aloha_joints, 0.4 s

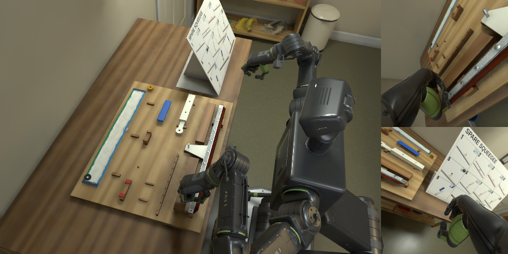R joints 144 94 -85 140 -78 110 -124, 256 -346 89, 0 1 -100, 98 -20 0, 7, tips 17 31 106, 18 63 108, 6 43 74, -10 40 66, -22 39 60. L joints 126 55 -93 136 84 -104 67, 359 238 53, -3 37 -93, -100 0 3, 0, tips 17 -35 106, 19 -54 108, 6 -44 67, -10 -42 60, -21 -40 55. Torso joints 199. Base. Camera 289 621 945, 13 -59 -79, -96 -27 4
[2.206, 0.958, -1.630, 2.369, 1.468, -1.818, 1.171, 0.00, 0.017, -0.035, 0.106, 0.019, -0.054, 0.108, 0.006, -0.044, 0.067, -0.010, -0.042, 0.060, -0.021, -0.040, 0.055, 2.510, 1.635, -1.478, 2.439, -1.359, 1.923, -2.157, 0.08, 0.017, 0.031, 0.106, 0.018, 0.063, 0.108, 0.006, 0.043, 0.074, -0.010, 0.040, 0.066, -0.022, 0.039, 0.060, 0.199, 0.000, 0.000, 0.000]

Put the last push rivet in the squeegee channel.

[2.199, 0.960, -1.632, 2.396, 1.466, -1.819, 1.196, 0.00, 0.017, -0.037, 0.105, 0.019, -0.052, 0.107, 0.006, -0.044, 0.067, -0.010, -0.042, 0.060, -0.021, -0.040, 0.055, 2.510, 1.635, -1.478, 2.439, -1.359, 1.923, -2.157, 0.08, 0.017, 0.031, 0.107, 0.018, 0.063, 0.107, 0.006, 0.044, 0.074, -0.010, 0.040, 0.066, -0.022, 0.039, 0.059, 0.199, 0.000, 0.000, 0.000]
